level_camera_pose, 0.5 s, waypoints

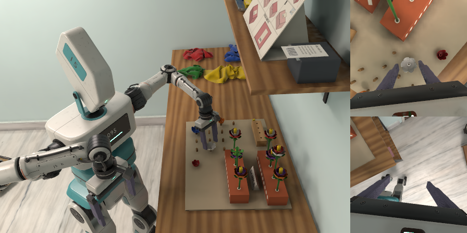R -250 824 608, 0 100 0, -59 0 -81, 128. L 100 1102 1176, 10 99 -10, -73 0 -68, 68. Base. Camera 1164, -5 61 79, 100 8 0
R437706402500600500441500419128 L525776544510599490427500432068 B500500500

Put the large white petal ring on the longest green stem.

L525777544510599490426500432054
